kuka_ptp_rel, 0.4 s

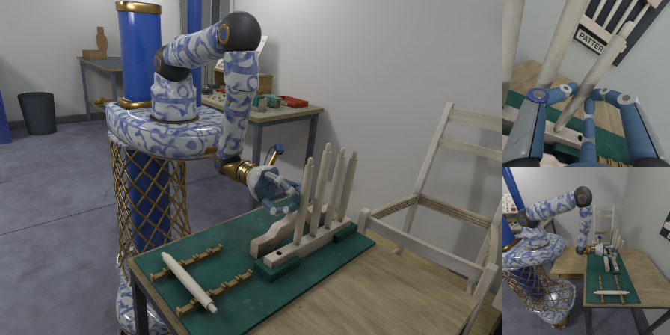R joints 2 67 1 125 -2 -101 87, 602 1 153, 100 1 -2, 1 -100 1, 16, tips 0 -23 146, 8 10 142, -7 10 142. Torso joints 569. Base. Camera 991 -510 493, -67 63 -39, 66 75 7

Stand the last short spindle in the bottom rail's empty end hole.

PTP_REL {A1 0.00, A2 0.06, A3 0.00, A4 -0.04, A5 0.00, A6 -0.03, A7 0.00}
GRIP(32.9)
SET_thumb({thumb_x 0.0, thumb_y -3.7, thumb_z 0.7})
SET_index({index_x 12.6, index_y 3.1, index_z 3.7})
SET_middle({middle_x -12.7, middle_y 3.1, middle_z 3.9})
